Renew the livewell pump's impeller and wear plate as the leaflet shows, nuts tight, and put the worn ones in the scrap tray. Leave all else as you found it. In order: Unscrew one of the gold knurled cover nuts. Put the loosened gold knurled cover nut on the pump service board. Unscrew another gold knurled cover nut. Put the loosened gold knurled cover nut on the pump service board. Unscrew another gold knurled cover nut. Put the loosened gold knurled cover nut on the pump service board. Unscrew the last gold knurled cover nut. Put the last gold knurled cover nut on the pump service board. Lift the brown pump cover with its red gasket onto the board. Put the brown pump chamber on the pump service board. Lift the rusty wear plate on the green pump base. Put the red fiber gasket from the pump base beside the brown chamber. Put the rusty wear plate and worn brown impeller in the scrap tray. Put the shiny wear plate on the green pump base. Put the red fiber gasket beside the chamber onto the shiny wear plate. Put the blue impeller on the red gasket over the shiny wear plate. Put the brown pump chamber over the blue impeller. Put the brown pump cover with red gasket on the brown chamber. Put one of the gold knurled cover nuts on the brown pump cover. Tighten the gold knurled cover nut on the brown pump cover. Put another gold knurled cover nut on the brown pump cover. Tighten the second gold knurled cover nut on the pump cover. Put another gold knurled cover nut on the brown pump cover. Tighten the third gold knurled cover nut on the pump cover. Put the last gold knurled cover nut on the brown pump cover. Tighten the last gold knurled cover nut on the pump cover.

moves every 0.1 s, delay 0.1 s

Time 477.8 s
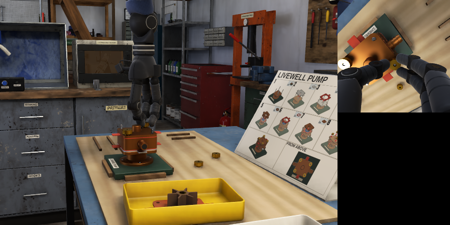C509 R482550518500600500540500592012t500481676i515514677m485517678e529430426

hold
Rt500503499i500499500m500497499
Rt500499500i500499500m500499500
R499500500500489500500t500498500i500502500m500501500
R499500500500470500500t500497500i500503500m500503500e498493499
R500500499500457500500t500497500i500505500m500504500
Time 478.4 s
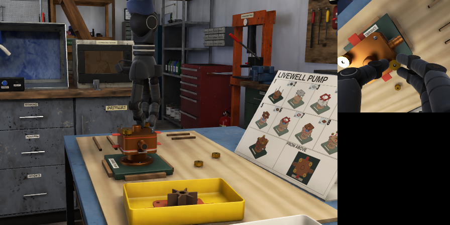C509 R482550518499600500520500598016t500479676i515516677m485518678e528428426

R500499500500452499500t500496500i500507500m500506500
R500499500500452499500i500506500e495490501
R499499501500452500500i500505501
R499498501500452500500t500498501e495490501
R500498501500452500500
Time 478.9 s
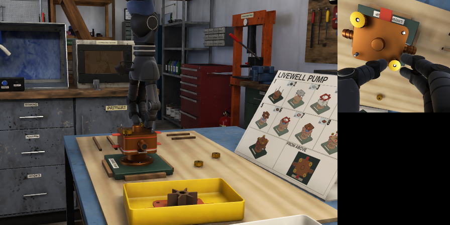C509 R483550517500600500435500576026t500475676i515524678m485524678e525422426

R499499501500452500500e495490502
R500499501500452499500
R499499501500455499500
R498499501500472500500e497495501
R499499500500490500500
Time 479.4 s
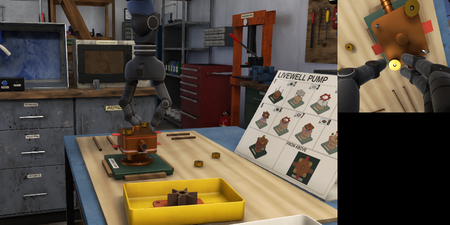C509 R483550518500600500400500507028t500474677i515524678m485524678e523417427

hold
hold
hold
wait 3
Rt500505500i500495500m500495500
hold
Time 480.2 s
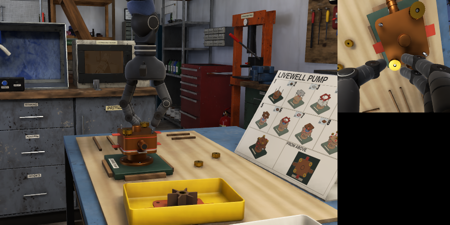C509 R483550518500600500400500506026t500475677i515523678m485523678e523417427

Rt500505500i500495500m500495500
Rt500505500i500495500m500495500
Rt500502500i500499500m500499500
R498499500500503500500t500505498i500497499m500497499
R498499500500520500500t500508497i500494498m500494498
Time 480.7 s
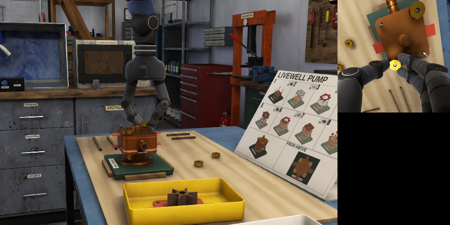C509 R483550518500600500400500508014t500481677i515517678m485518678e523417427

R498499500500538500500t500508497m500494498e506511498
R498499499500547500500
R497499499500549500500e507513497
R498499501500549500500i500498499m500492497
R499499502500549500500i500501500m500490497e506513499
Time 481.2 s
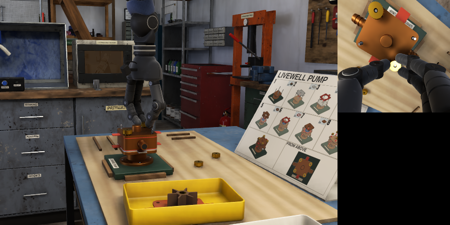C509 R483550517500600500438500578011t500482676i515512676m485520678e526423426

R499499502500549500500
R499499501500549500500e505512499
R499499501500548500500
R499500501500549499500
R501500501500539499500i500504501m500489496e504510499
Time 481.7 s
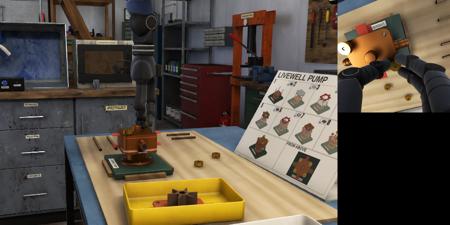C509 R482550517500600500524500597010t500482676i515510675m485520679e528429426

R502499501500519500500
Ri500506503
Ri500502501m500491497
hold
Rt500504499i500499500m500496499
Rt500501500m500501500
Rt500499500i500501500m500502500
R500500500t500497500i500503500m500503500
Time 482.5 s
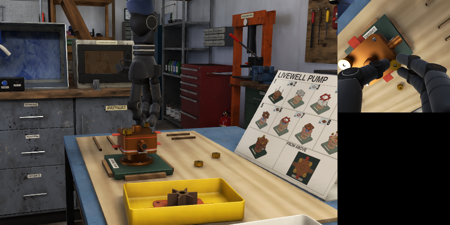C509 R482550518499600500540500592014t500480677i515514677m485519678e529430425

R500499500t500496500i500505500m500504500
R500498500t500493500i500510500m500506500
R499495500i500511501m500505500
R498491500i500509501
R498488500i500504501e496488497
